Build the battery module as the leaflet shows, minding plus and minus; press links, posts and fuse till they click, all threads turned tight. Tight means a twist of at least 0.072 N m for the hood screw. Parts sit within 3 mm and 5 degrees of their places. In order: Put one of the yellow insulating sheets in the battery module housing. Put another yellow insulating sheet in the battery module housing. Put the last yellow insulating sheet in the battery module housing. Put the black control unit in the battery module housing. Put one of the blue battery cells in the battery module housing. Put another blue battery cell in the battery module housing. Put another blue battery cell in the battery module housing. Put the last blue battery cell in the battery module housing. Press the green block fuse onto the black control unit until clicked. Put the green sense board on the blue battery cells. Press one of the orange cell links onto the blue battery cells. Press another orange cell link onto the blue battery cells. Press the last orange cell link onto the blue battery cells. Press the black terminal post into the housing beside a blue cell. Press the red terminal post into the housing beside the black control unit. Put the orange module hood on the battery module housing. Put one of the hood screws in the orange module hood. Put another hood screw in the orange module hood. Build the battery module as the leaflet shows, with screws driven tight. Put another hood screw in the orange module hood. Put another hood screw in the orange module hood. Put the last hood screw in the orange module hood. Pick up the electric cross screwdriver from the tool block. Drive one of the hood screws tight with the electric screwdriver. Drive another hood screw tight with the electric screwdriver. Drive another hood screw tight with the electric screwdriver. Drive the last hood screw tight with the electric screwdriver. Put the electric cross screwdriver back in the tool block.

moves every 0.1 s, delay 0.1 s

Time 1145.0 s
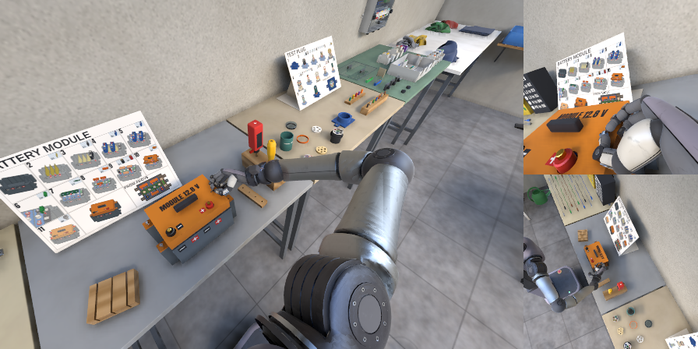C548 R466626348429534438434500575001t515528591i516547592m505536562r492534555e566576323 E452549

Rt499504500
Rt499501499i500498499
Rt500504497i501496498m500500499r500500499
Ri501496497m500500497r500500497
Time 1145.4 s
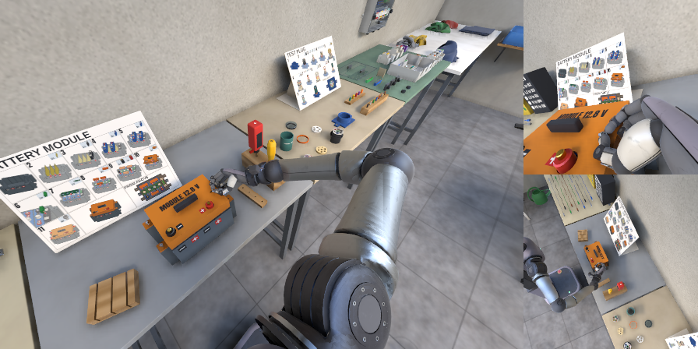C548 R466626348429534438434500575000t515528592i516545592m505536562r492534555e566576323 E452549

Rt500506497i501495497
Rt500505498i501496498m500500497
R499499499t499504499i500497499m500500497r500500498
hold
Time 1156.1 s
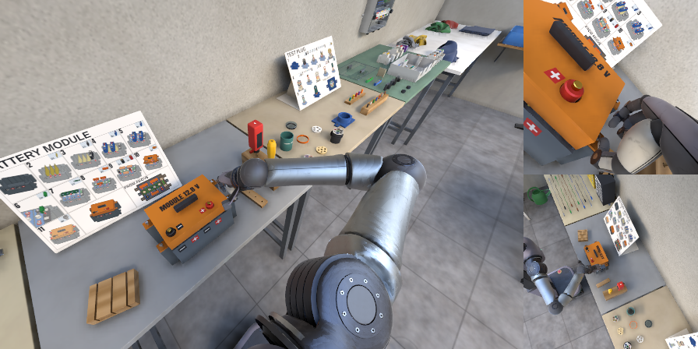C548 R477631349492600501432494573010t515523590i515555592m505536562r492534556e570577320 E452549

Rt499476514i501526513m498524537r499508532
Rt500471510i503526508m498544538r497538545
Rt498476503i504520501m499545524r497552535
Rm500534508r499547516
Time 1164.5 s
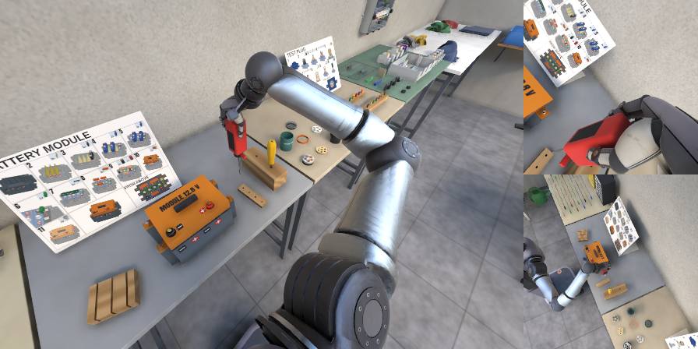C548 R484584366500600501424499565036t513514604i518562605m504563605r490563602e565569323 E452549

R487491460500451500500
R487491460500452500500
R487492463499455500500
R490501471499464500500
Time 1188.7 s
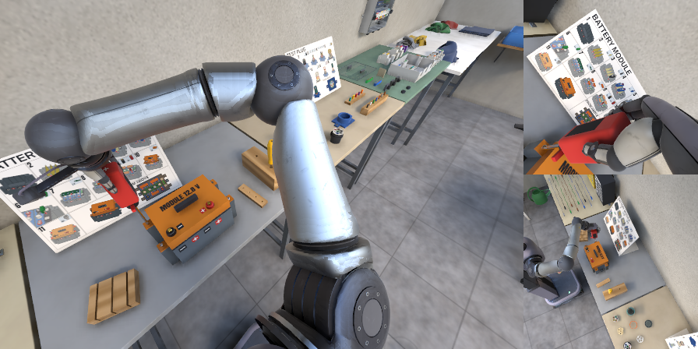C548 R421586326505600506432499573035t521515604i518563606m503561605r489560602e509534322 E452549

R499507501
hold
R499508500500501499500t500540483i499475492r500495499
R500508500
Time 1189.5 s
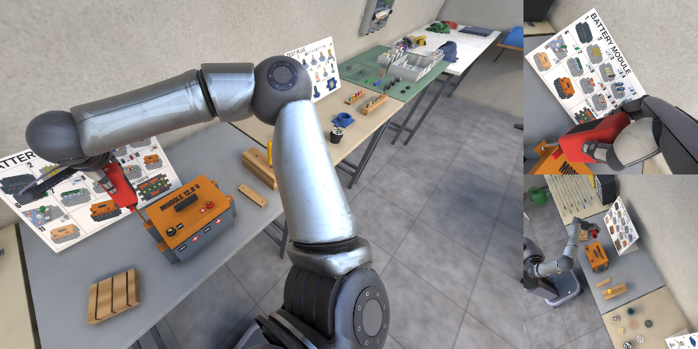C548 R421586327505600507433498574034t523515604i518563606m503561605r488559602e508534322 E452549

hold
hold
R499508500500501499500
hold
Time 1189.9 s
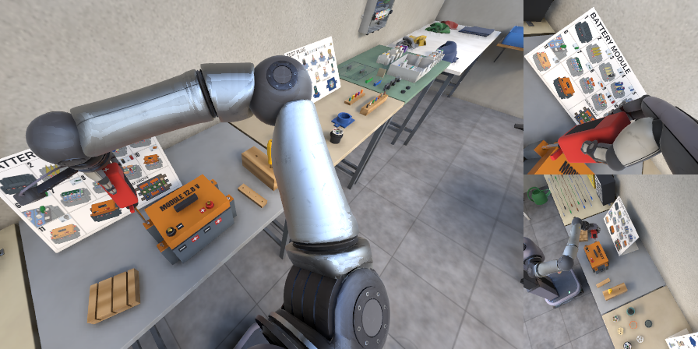C548 R421586327505600507433498574034t523515604i518563606m503561605r488558602e508534322 E452549

R500508500t496540483m501490497r501495499
R500508500500501498500
hold
hold
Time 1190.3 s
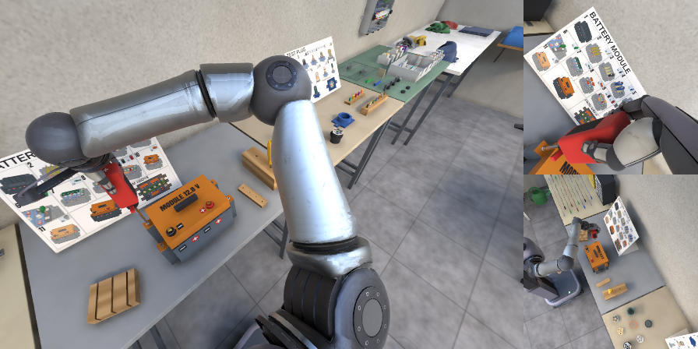C548 R421586327505600507434498575034t523515604i518563606m503561605r489558602e508534322 E452549

R500507500500501499500
R500507500
R500508500499501499500
hold
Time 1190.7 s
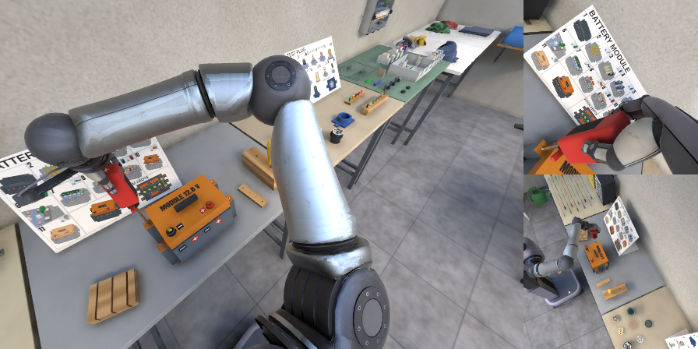C548 R421587327505600507434498575034t523515604i518563606m503561605r489558602e508534322 E452549

R499507500500501499500
R500508500
hold
hold
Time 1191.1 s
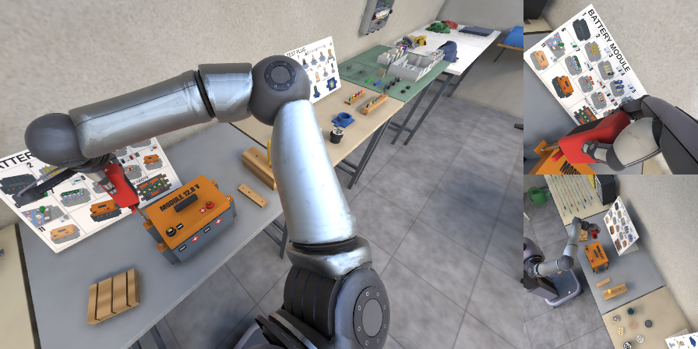C548 R421587327505600506435498576034t523515604i518563606m503561605r489558602e508534322 E452549

R500508500500501499500
Rt495540483
R499508500
hold
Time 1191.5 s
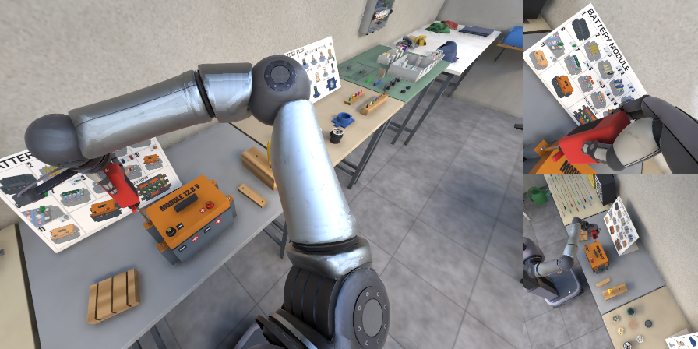C548 R421587327505600507435498576034t523515604i518563606m503561605r489558602e508534322 E452549

hold
R499508501500501499500
hold
hold
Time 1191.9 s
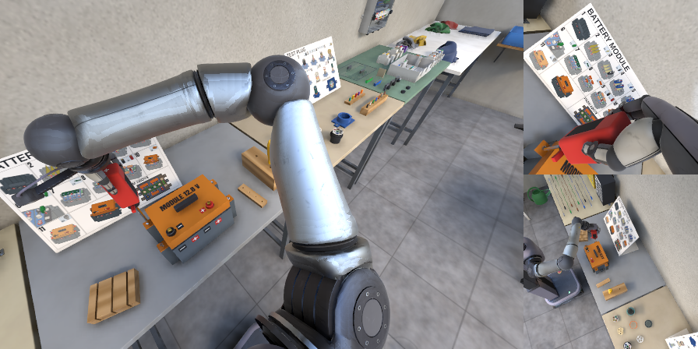C548 R421587327505600506436498577034t522515604i518563606m503561605r489559602e508534322 E452549

R500508500
R500508500500501499500
hold
hold
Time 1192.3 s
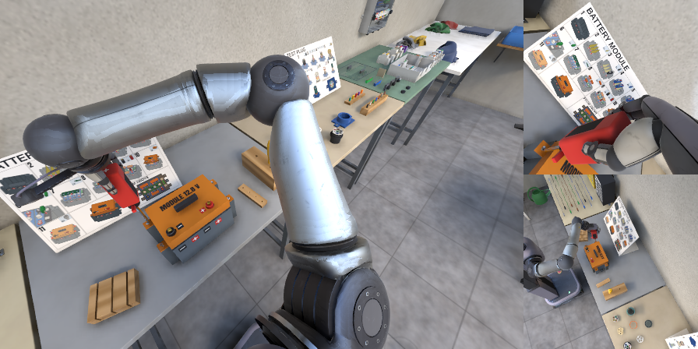C548 R421587327505600507436498577034t522515604i518563606m503561605r489559602e507534322 E452549

hold
R499508501500501499500
hold
hold
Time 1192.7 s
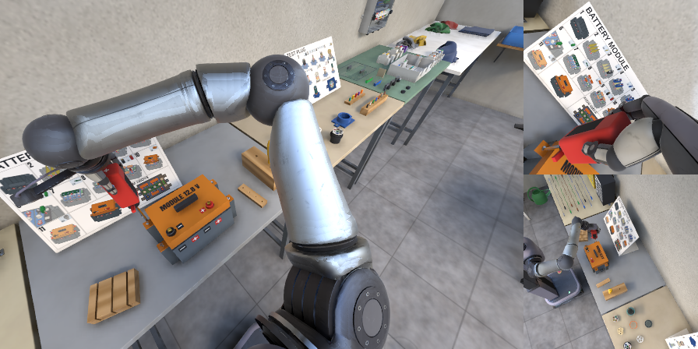C548 R421587327505600506437498578034t522515604i518563606m503561605r489559602e507534321 E452549

R500508500
hold
R500508500500501499500
hold
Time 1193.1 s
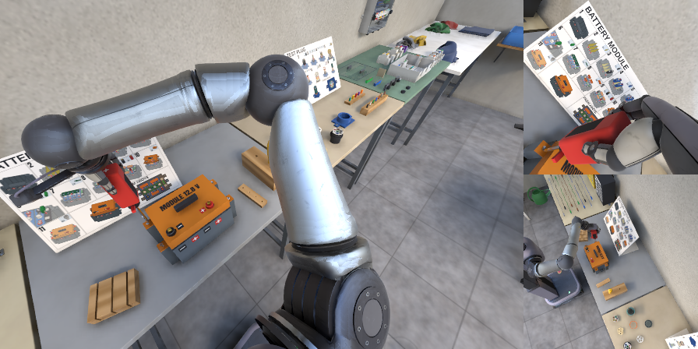C548 R421587327505600506437498578034t522515604i518563606m503561605r489559602e507533321 E452549

hold
hold
hold
R500505501
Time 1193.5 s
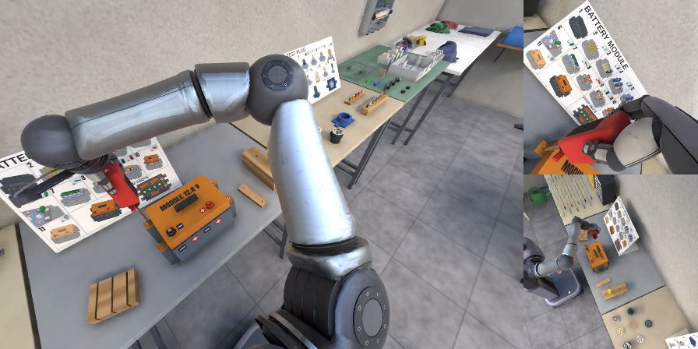C548 R421587327505600506438498578034t522515604i518563606m503561605r489559602e507533321 E452549

R500502501
R499501501
hold
R500501499500500499500
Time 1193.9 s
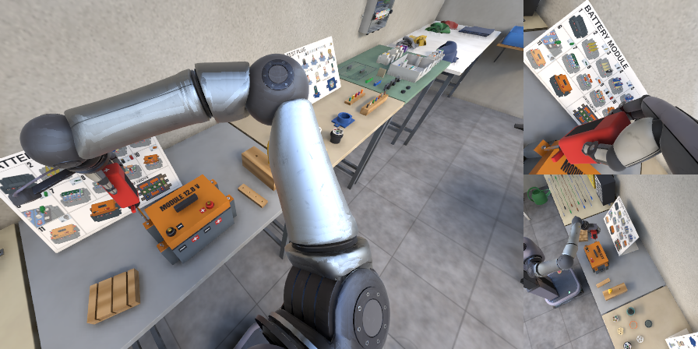C548 R421587327505600506438498578034t522515604i518563606m503561605r489559602e507533321 E452549

R500501499
hold
hold
hold
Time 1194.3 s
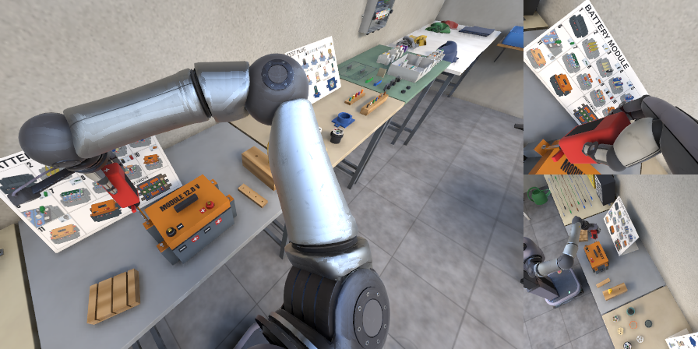C548 R421587327506600506438499578034t521515604i518563606m503561605r489559602e507533321 E452549

R500500499t496540483r501493498
R500499499
R500497499500499500500
R500494499500498500500
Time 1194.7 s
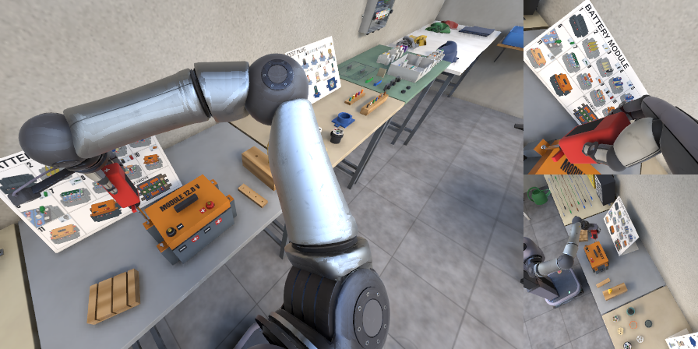C548 R421587327506600506438499578034t521515604i518563606m503561605r489559602e507533321 E452549

R500492499
R500490498500498500500
R500491498
R500492498
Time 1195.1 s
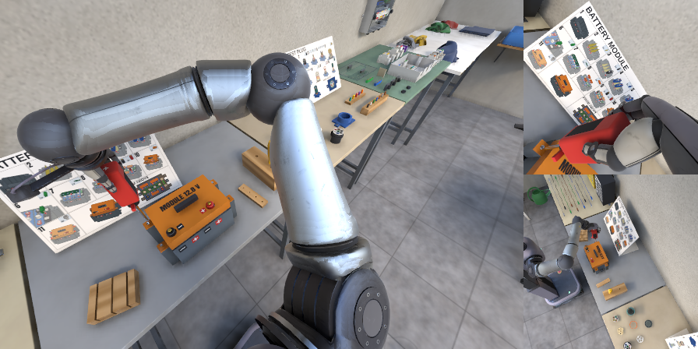C548 R421585327506600506436500577035t521515604i518563606m503561605r489559602e508533320 E452549

R500494499
hold
hold
R500498498
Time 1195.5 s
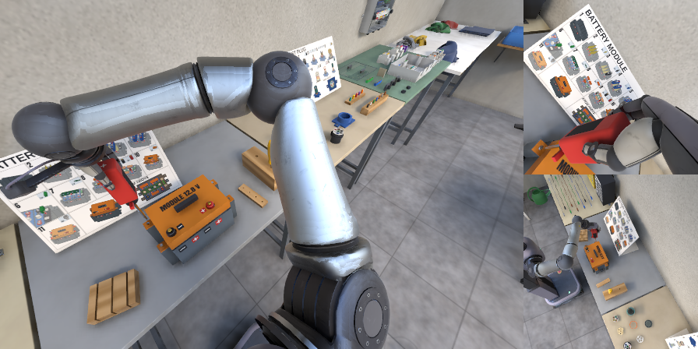C548 R421583327506600506436500577035t521515604i518563606m503561605r489559602e508532320 E452549

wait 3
R498503497
R496506495500500499500
R496506495
hold
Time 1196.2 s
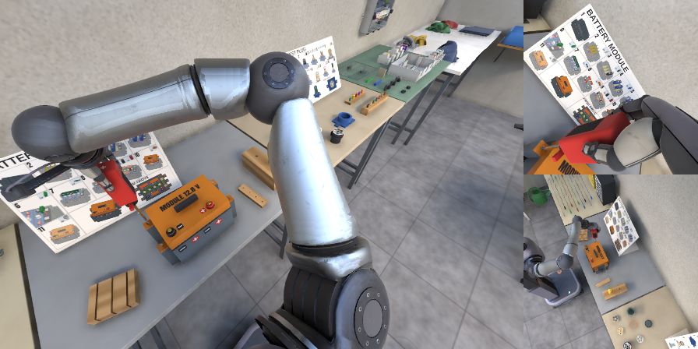C548 R421584326507600506436500577035t521515604i518563606m503561605r489559602e508532320 E452549

hold
hold
R500498499
hold
R500499499
